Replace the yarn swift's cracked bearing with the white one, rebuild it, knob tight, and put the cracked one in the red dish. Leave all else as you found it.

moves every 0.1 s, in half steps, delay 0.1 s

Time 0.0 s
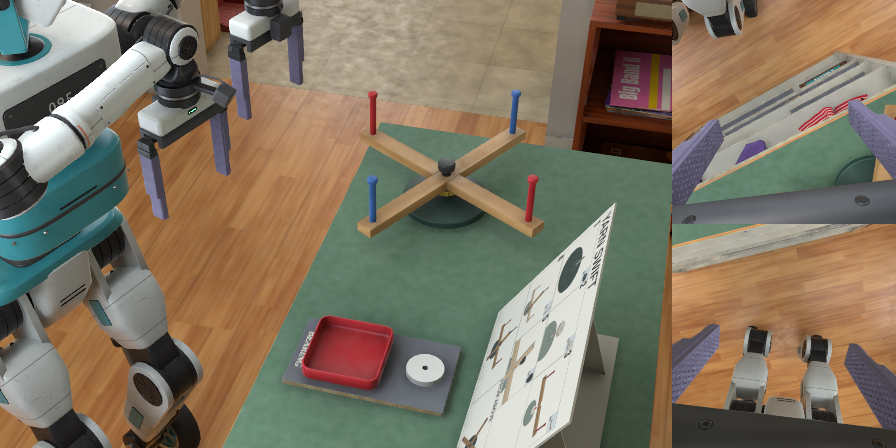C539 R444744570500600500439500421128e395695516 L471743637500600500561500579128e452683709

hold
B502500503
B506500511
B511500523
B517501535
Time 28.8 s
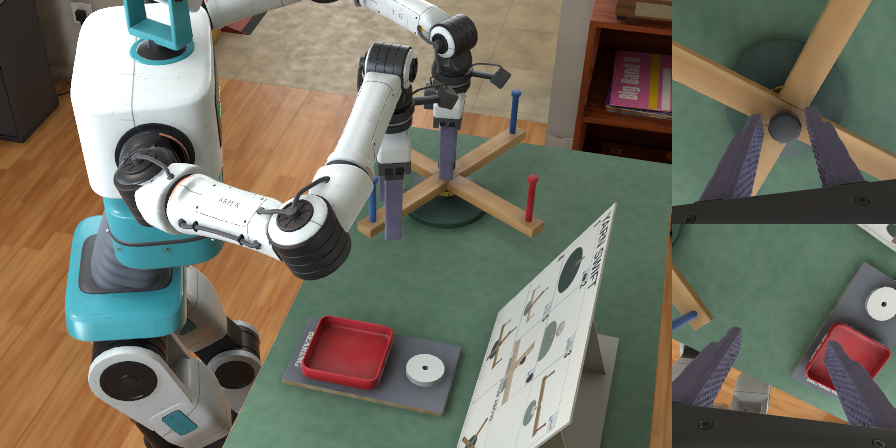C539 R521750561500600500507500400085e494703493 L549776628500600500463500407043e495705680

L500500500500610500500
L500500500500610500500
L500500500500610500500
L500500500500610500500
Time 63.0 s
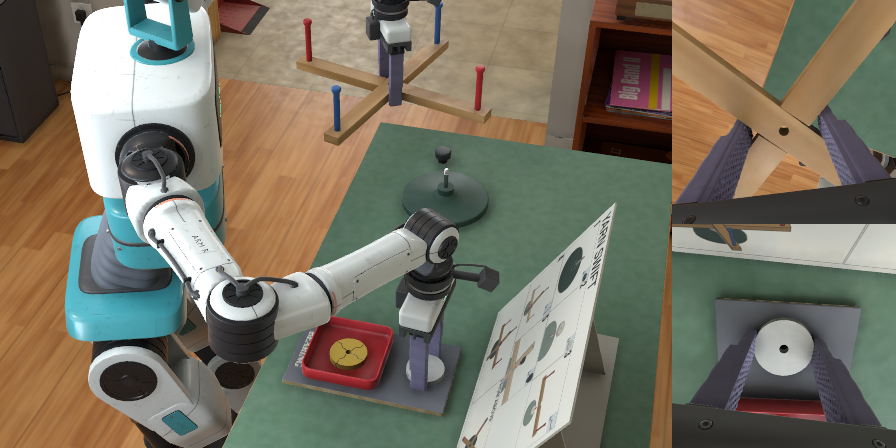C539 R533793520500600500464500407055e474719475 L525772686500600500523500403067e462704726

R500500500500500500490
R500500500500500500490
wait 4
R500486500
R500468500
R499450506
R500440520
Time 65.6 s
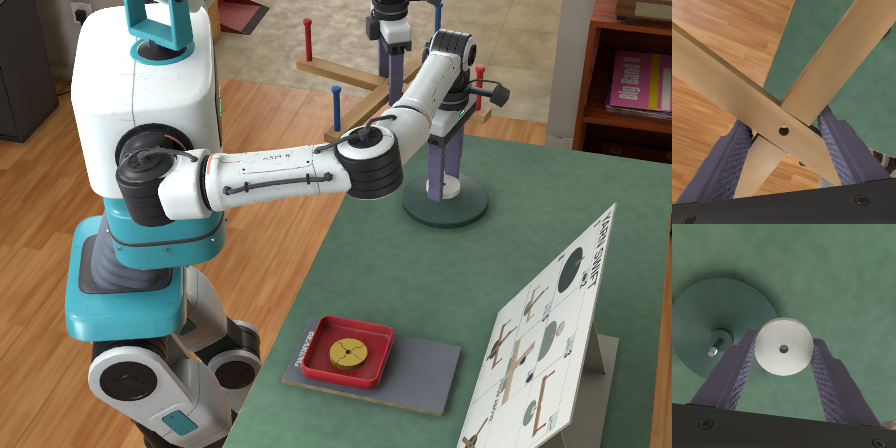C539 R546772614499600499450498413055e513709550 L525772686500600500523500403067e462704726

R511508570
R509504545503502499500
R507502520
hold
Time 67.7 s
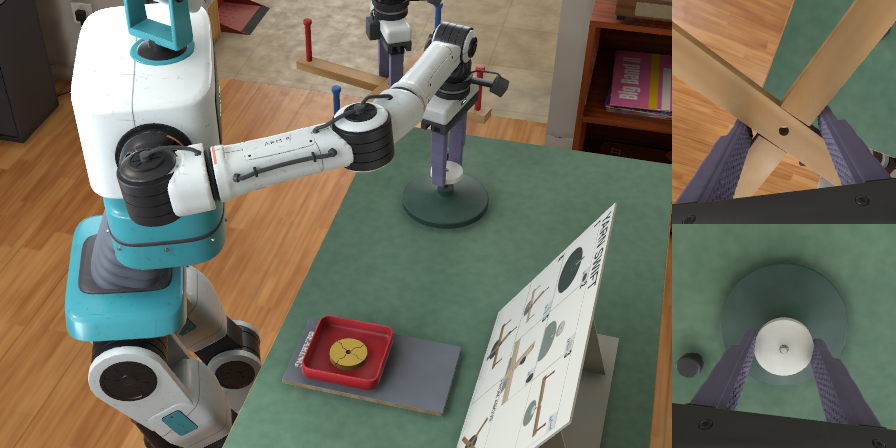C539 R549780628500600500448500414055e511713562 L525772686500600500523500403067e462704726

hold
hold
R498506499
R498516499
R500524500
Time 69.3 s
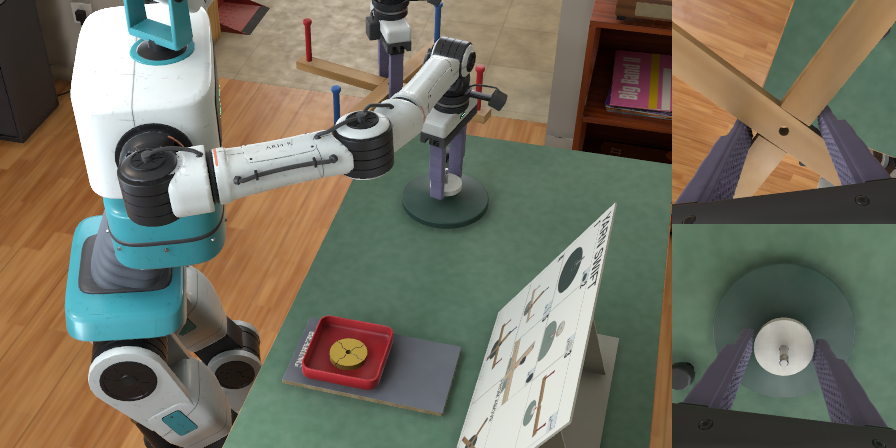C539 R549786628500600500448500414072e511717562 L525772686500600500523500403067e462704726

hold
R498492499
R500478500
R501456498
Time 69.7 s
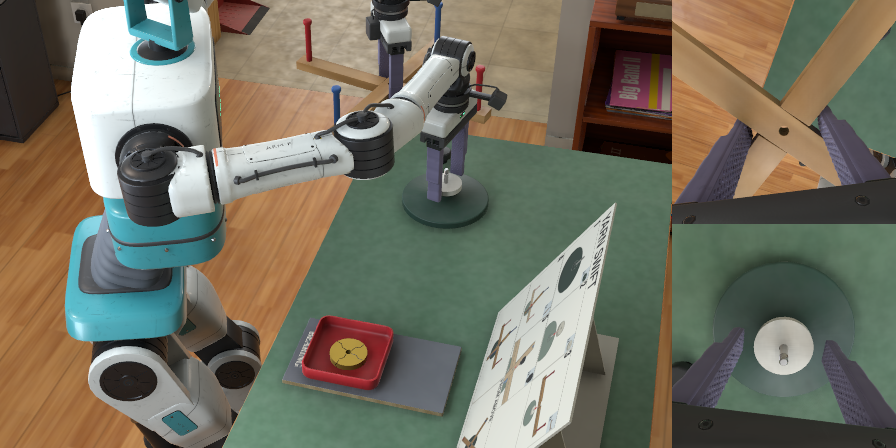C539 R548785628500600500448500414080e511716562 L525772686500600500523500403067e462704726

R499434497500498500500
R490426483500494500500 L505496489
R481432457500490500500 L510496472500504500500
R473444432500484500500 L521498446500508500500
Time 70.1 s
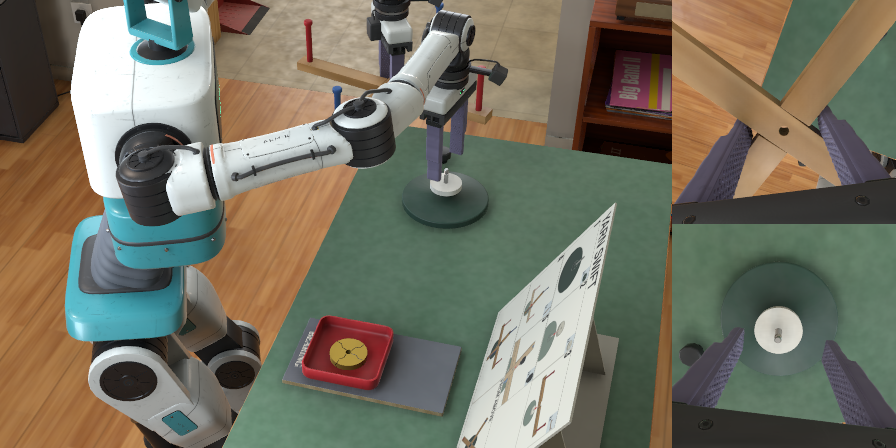C539 R547769623500600500452500412080e512708556 L526772683500600500522500402067e464703725

R464454411500476500500 L533498418500510500500
R458460399499474502500e496472387 L539498404500512500500
R456464396499474502500e488478390 L542496398501514498500
R454466395499472502500 L542496398499514497500
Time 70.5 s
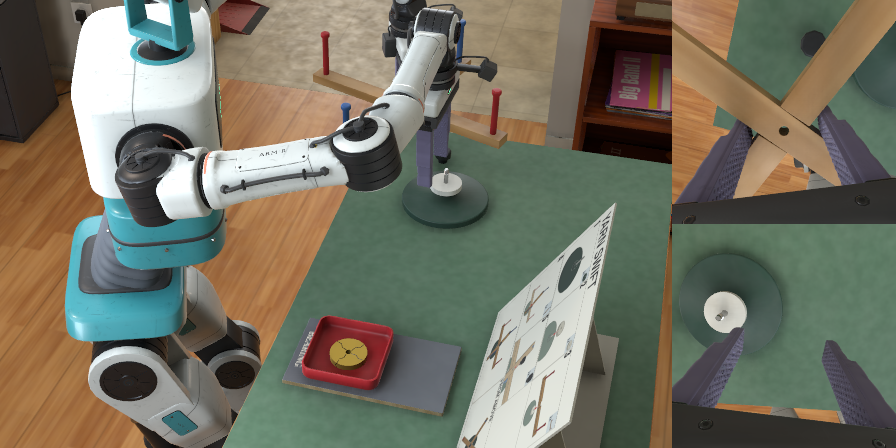C539 R538760602501600501469501405080e511702532 L534772663499600501513501401067e478702712

R454470395499472502500 L541498400498512499500
R456472394497472503500 L540500402498512499500e550494419
R455474393497472503500 L540500408501512498500
R455476398499472502500 L536504417501512498500
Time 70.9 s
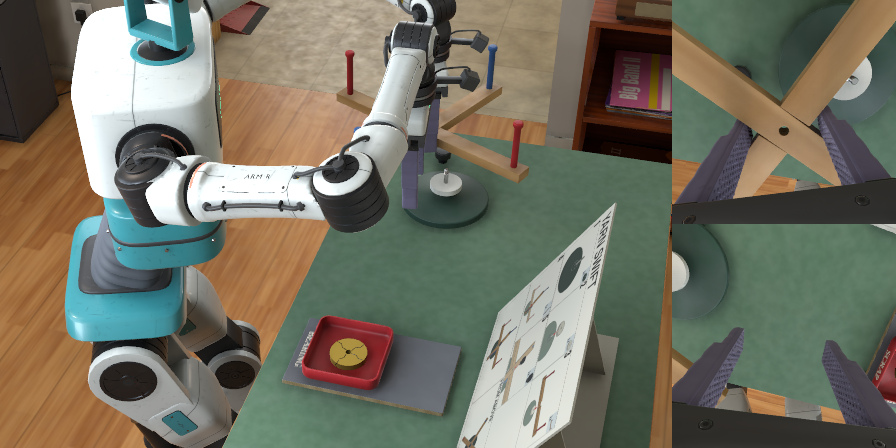C539 R529753579501600500490501401080e504702509 L543772642499600500503501400067e490701693

R457480403499474502500 L529510428499510497500
R467486420497478501500 L524510445499506497500
R477492447497486503500 L516506463499504497500
R487496470498492504500 L509504480498504499500
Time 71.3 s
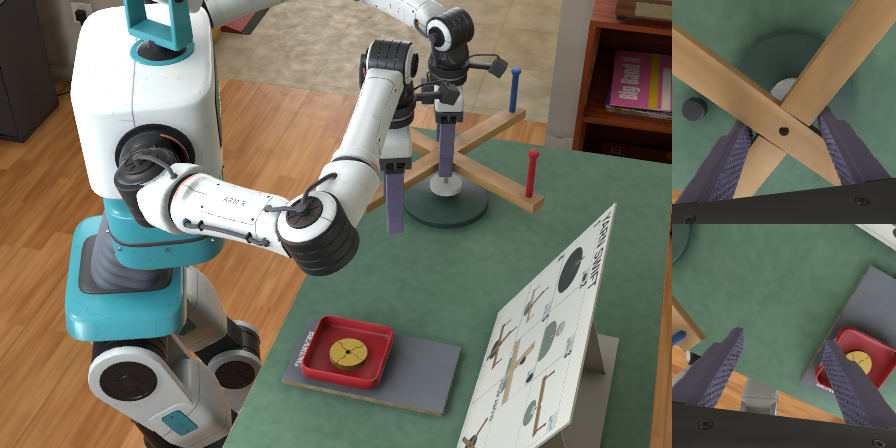C539 R522750563501600501505500400080e497703496 L548775630500600500498500400067e494703683

R494498489 L505500493
hold
hold
L500502500
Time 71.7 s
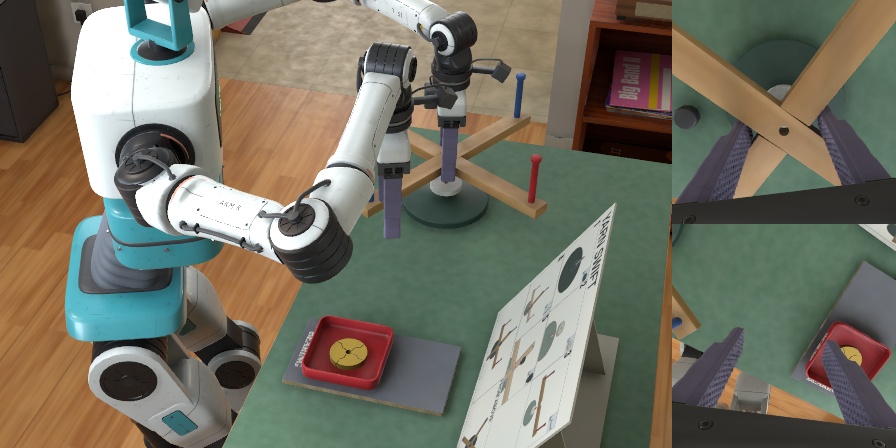C539 R521750561500600500507500400080e494704494 L549775628500600500497500400067e495704680

L498506499
L498512499
L499512502
L500510500
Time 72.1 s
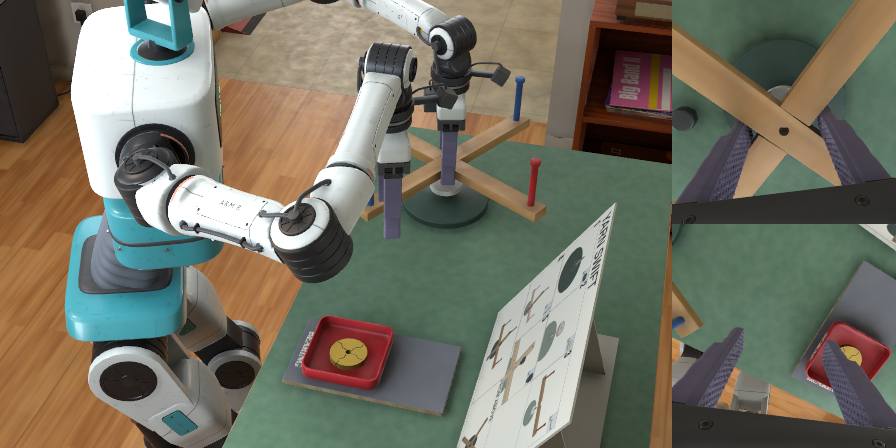C539 R521750561500600500507500400080e495704494 L549777628500600500497500400067e495705680

L500506500
L498502499
hold
L500498500
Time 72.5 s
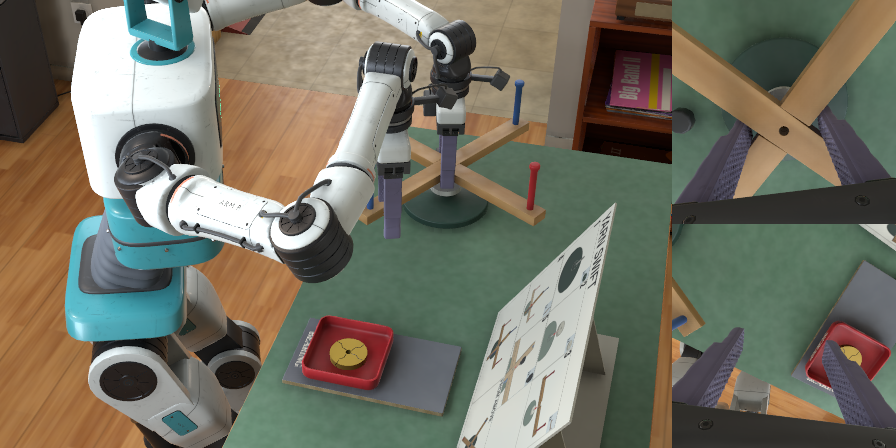C539 R521750561500600500507500400080e495704494 L548779628500600500497500400067e495706680

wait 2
L500500500
L500506500
L500510500
L500510500
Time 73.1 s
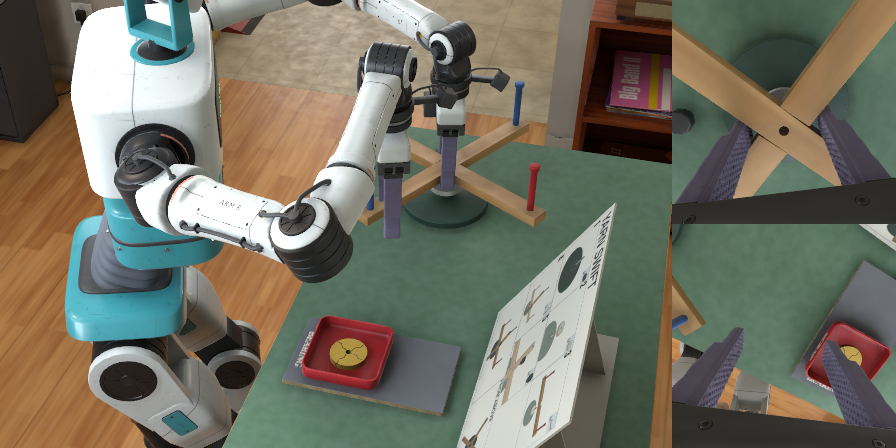C539 R521750561500600500507500400080e495704494 L549780628500600500497500400067e495707680

hold
L498500499
hold
hold
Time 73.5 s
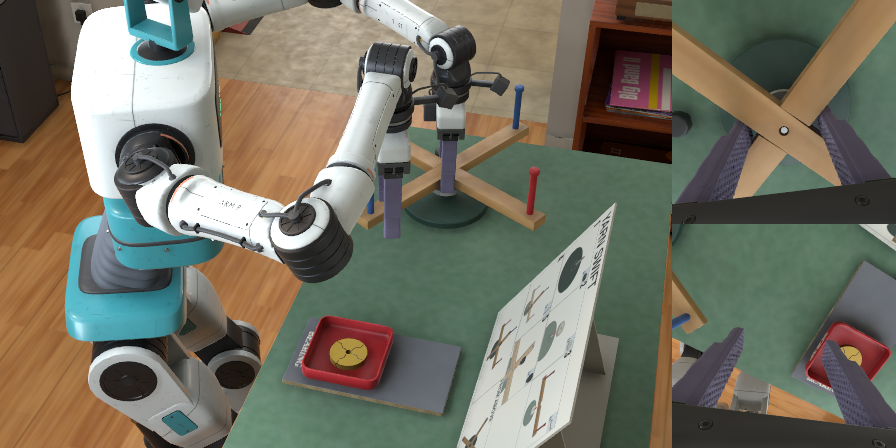C539 R521750561500600500507500400080e495704494 L548782628500600500497500400067e495707680

L500506500
L500514500
L500516500
L500512500
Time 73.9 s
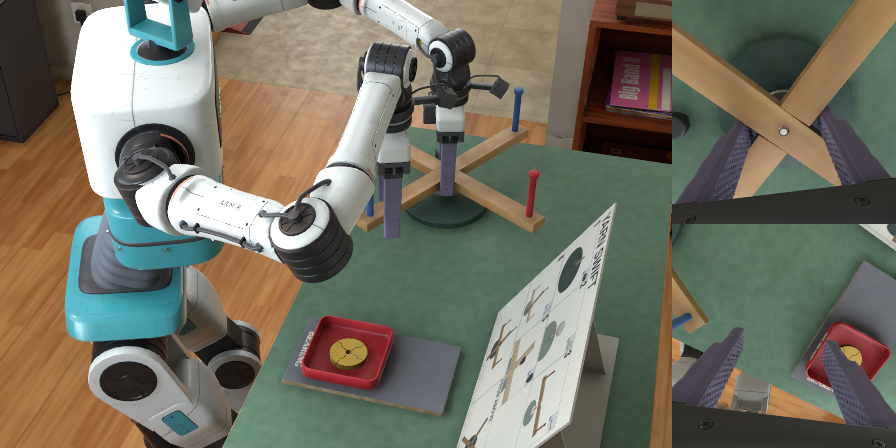C539 R521750561500600500507500400080e495704494 L548784628500600500497500400067e495709680

L500506500
hold
hold
L500502500500500500519
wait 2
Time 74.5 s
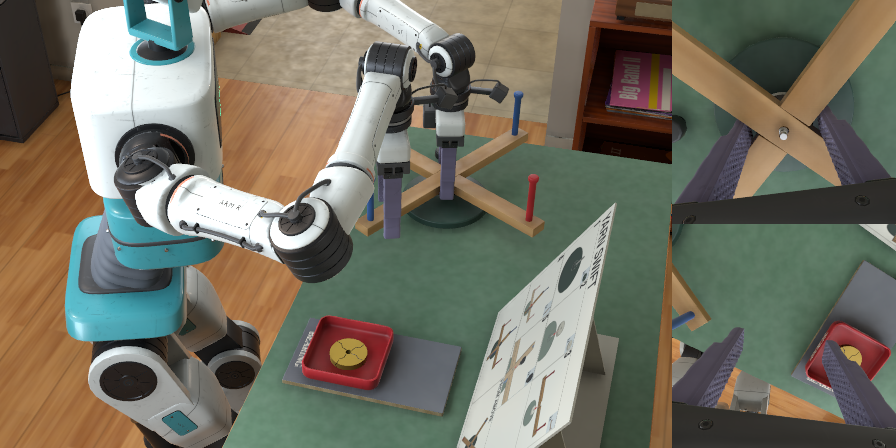C539 R520750561500600500507500400080e495704494 L549785628500600500497500400067e496709680

hold
hold
hold
L500494500
L500482500
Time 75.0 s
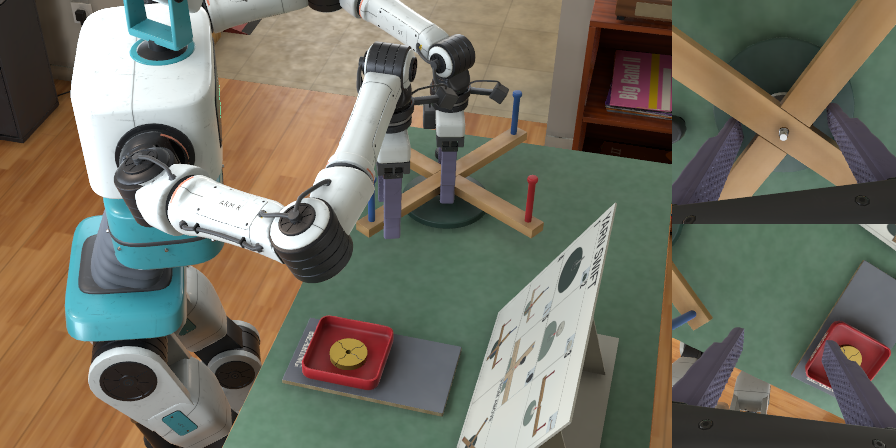C539 R520750561500600500507500400080e495704494 L549785628500600500497500400086e496709680

L499462502
L499444502500498500500
L500444515500490500474
L501456542500476500500
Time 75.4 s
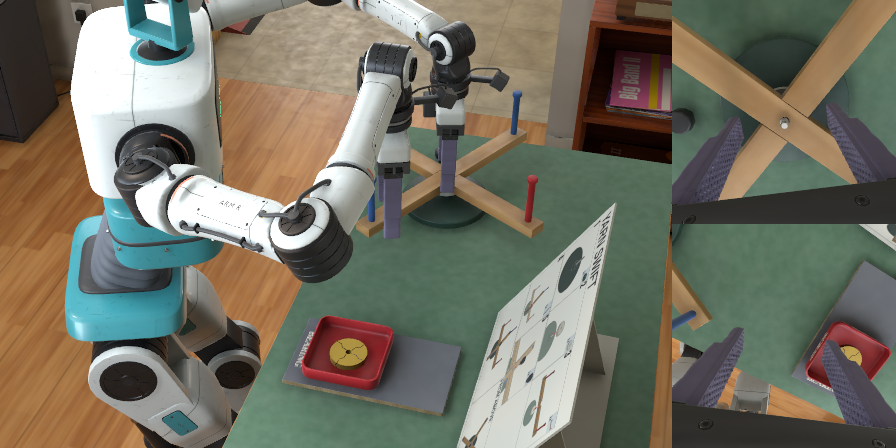C539 R521750561500600500507500400080e495704494 L548778628500600500498500400086e495705681

L501476572500460500500
L504494597500446500500
L502508606499440502500
L502520597499444502500
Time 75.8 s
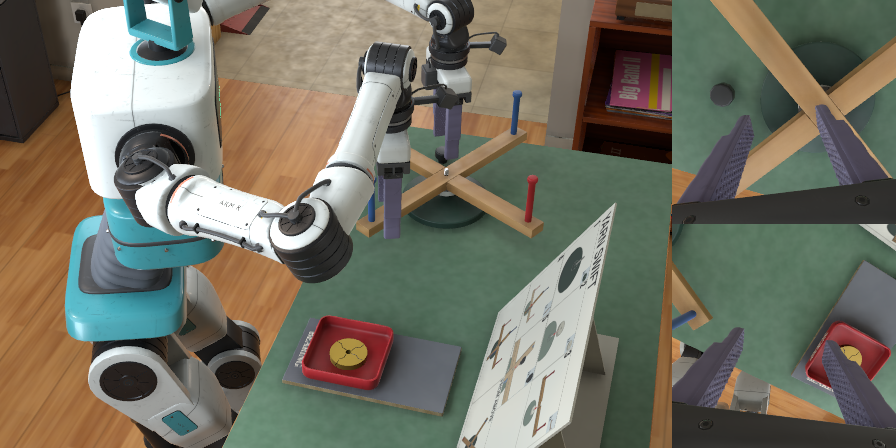C539 R520750561500600500507500400080e494704494 L549772646501600500532500405060e489702695

L501528574502458501500
L501528548502474501500
L500518524502488501500
L501508509
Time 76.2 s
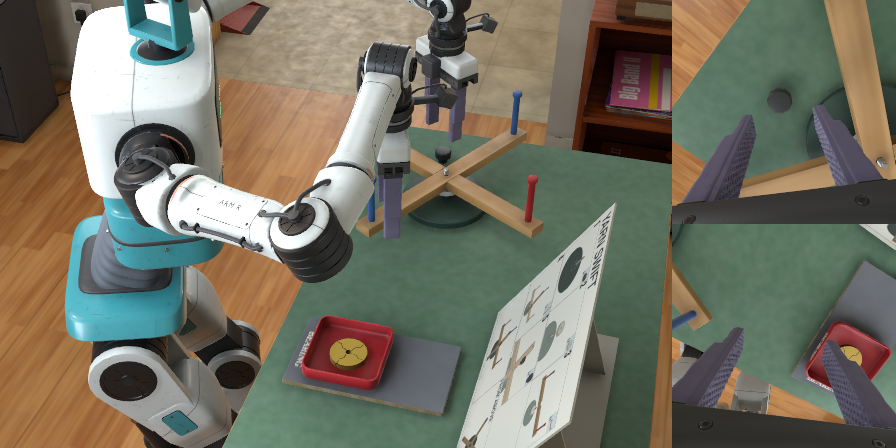C539 R520750561500600500507500400080e494704494 L549777660500600500557500418060e487705701

hold
L500500500500500500500
hold
L501506498
L501516498
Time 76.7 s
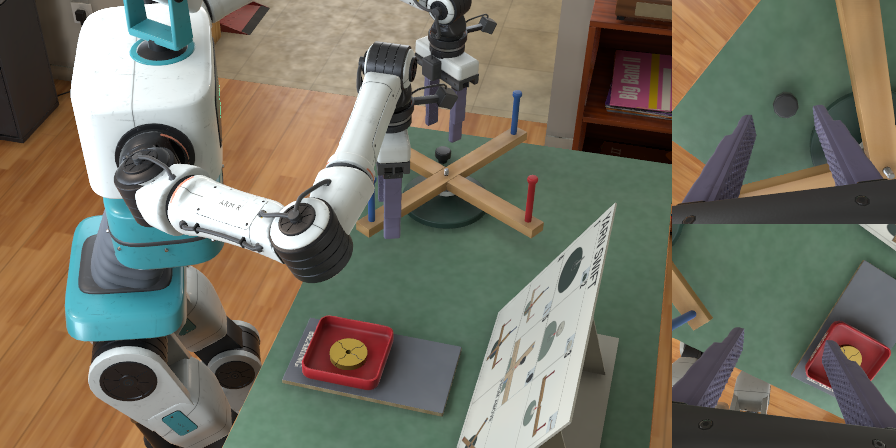C539 R520750561500600500507500400080e495704494 L549778660500600500557500418060e487705701

L501530498500498500500
L503544499500496500500e503512497
L502552501
L500550500
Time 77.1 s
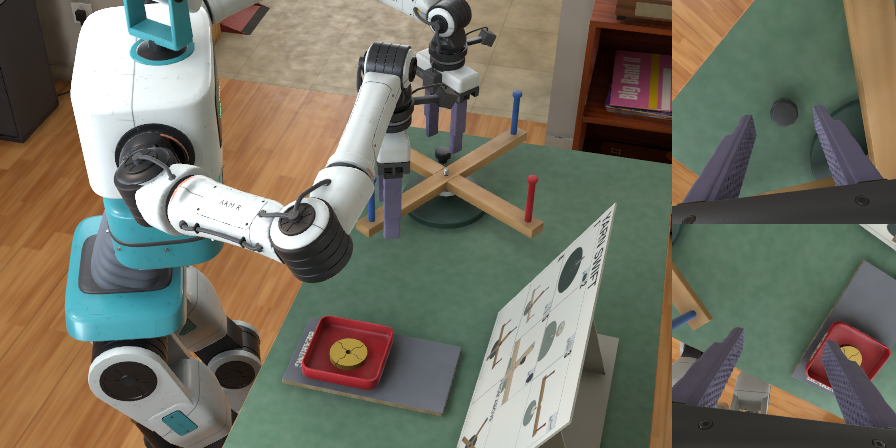C539 R520750561500600500507500400080e495704494 L550786660500600500559501419060e487707700

L501540498
L501524498
L500512500
hold
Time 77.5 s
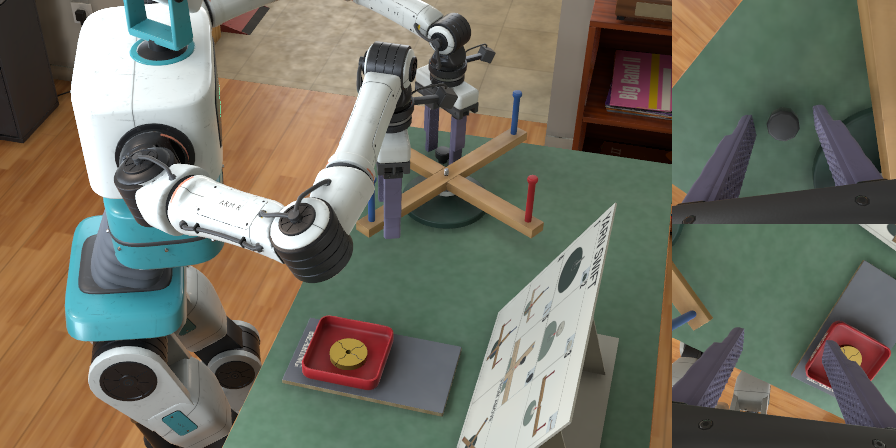C539 R521750561500600500507500400080e495704494 L550793660500600500559500419060e488711700

hold
L500500500500500500460
L500498500500500500460
L500498500500500500460
L500500500
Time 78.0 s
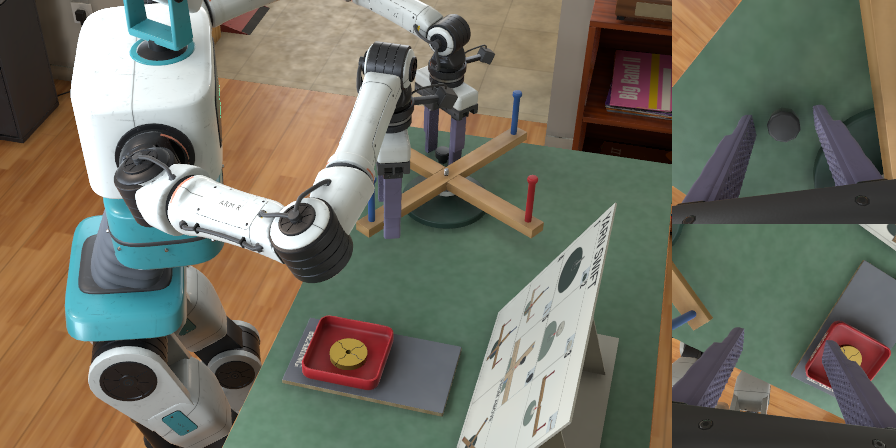C539 R521750561500600500507500400080e495704494 L550793660500600500559500419060e488711700

hold
L500500500500500500460
L500500500500500500490
L500500500500500500490
L500500500500500500490
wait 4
L500482500
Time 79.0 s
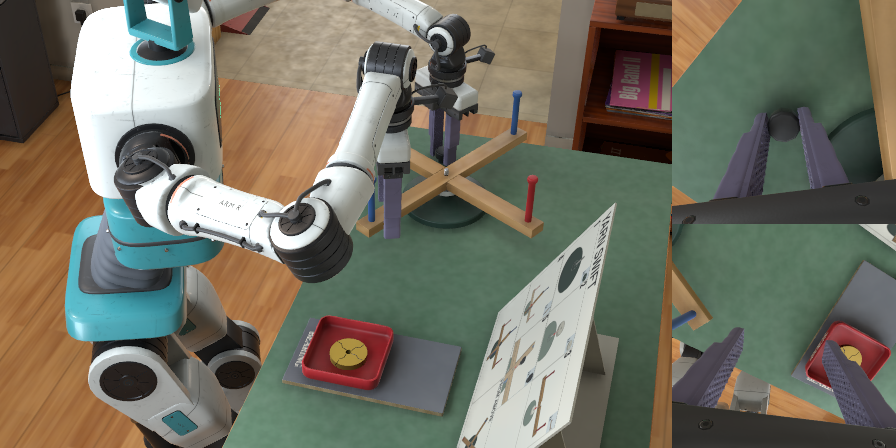C539 R521750561500600500507500400080e495704494 L550793660500600500559500419030e488711700

L501460498500498500500
L499430491500488500500
L500410480500476500500
L500416461500456500500
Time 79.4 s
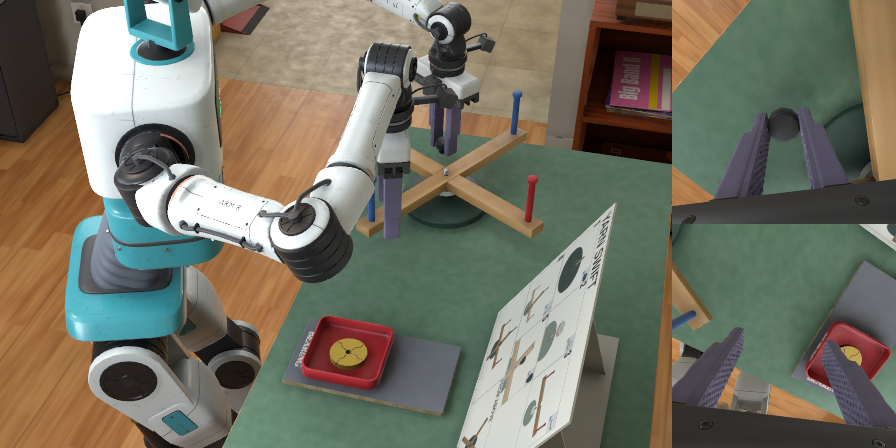C539 R521750561500600500507500400080e495704494 L550782659500600500564500423029e487705699

L499436443500434500500
L497466427500414500500
L496492418500402500500
L497504416500398500500
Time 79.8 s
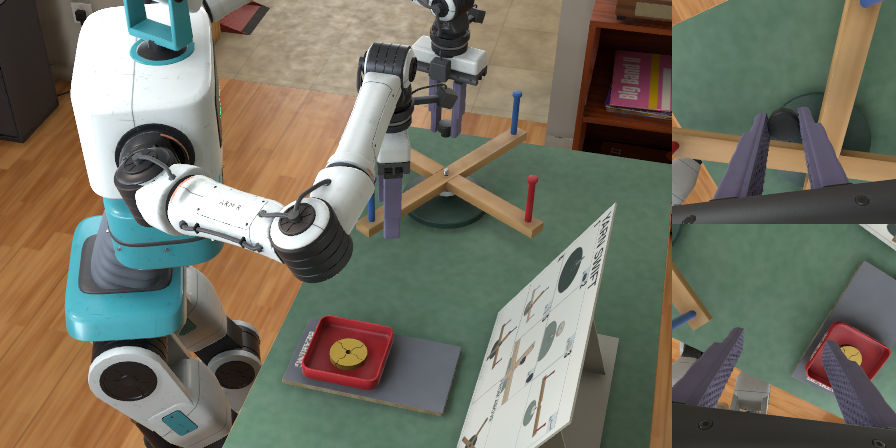C539 R520750561500600500507500400080e495704494 L549771645500600500595500468029e491699689

L498504419500402500500e515486439
L497504436498422499500
L499502456498446499500
L501502478500472500500
